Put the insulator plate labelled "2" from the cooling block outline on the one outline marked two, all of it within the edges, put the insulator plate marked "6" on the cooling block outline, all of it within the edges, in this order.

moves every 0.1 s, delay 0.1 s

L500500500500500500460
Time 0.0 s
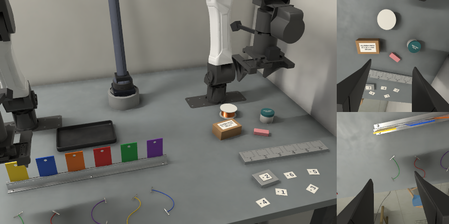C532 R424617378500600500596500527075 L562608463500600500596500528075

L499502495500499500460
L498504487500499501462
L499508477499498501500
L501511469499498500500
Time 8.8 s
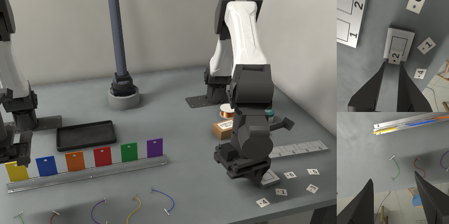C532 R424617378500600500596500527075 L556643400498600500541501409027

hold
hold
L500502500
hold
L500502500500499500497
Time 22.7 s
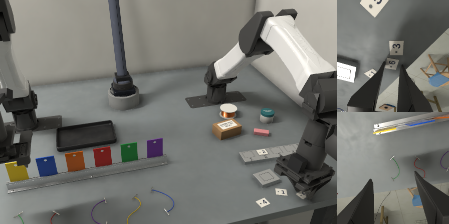C532 R424617378500600500596500527075 L582646391481597487557500418028

hold
hold
L500503499500500500497
hold
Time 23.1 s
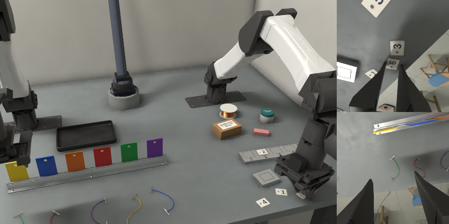C532 R424617378500600500596500527075 L582646391481597487557500418025

L500503499500500499497
hold
L500503499500500500497
hold
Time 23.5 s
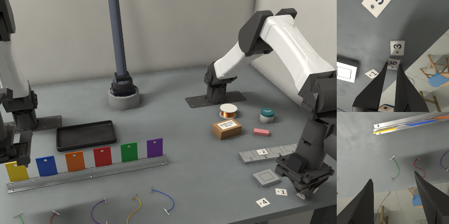C532 R424617378500600500596500527075 L582646391482598487557500418020

hold
L500503499500500500496
L500503499500500500508
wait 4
L502504498499496500500
L505505497498492500500
L505506495498488500500
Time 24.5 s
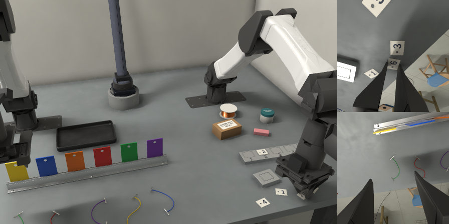C532 R424617378500600500596500527075 L583646391482597486560499420019

L507507493498484500497
L509506491497480500500
L510506490496478500497
L510506490496481500500
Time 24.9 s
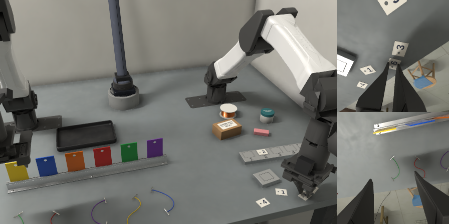C532 R424617378500600500596500527075 L584646390484597482576500435012

hold
L508506491497496498500
hold
hold
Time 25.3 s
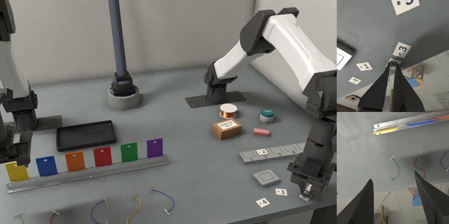C532 R424617378500600500596500527075 L584646390485597480584502446011

L500500500500500500500
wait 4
L501497501
L501493502500501500500
L501493503500506500500
L500495503499512500516
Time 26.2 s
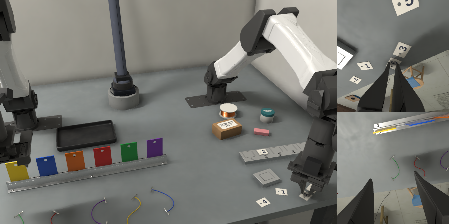C532 R424617378500600500596500527075 L584644391484597480583502445011

L498500501499516500500
L497503500500517499500
L498502500500513499500
L498502501500509500500
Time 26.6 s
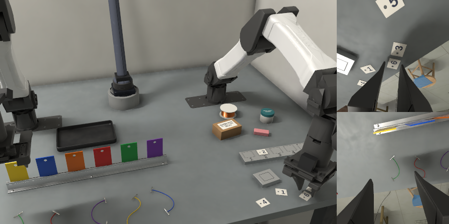C532 R424617378500600500596500527075 L584644391482597483571501430027

L499501501500505500500
R500500500
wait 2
L498501499500500501500
L498502498500499501500
